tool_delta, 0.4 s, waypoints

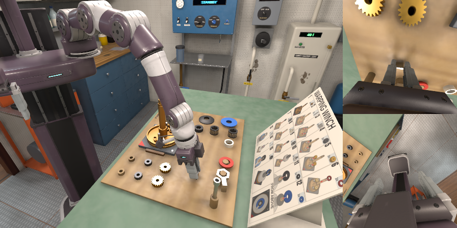R -439 255 401, 0 100 0, -87 0 -50, 94. L 63 511 442, 22 97 -9, 35 0 94, 22. Base. Camera 548, -2 53 85, 100 3 0

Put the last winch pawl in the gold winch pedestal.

R500500500500500500500 L502501482498501499478 B500500500
